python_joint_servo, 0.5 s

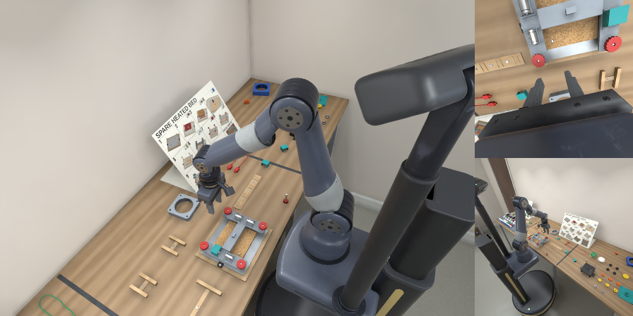R joints -11 26 102 1 51 5, 435 73 919, 0 1 -100, -9 100 1, 44. Torso joints 480. Base. Camera 13 554 1753, 39 -60 -70, -87 -49 -6
arm.servo_j([-0.185, 0.461, 1.778, 0.012, 0.897, 0.088])
arm.gripper.move(0.044)
torso.move(0.480)
base.move(0.000, 0.000, 0.000)

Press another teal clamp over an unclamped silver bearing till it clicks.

arm.servo_j([0.068, 0.604, 1.581, -0.001, 0.947, -0.226])
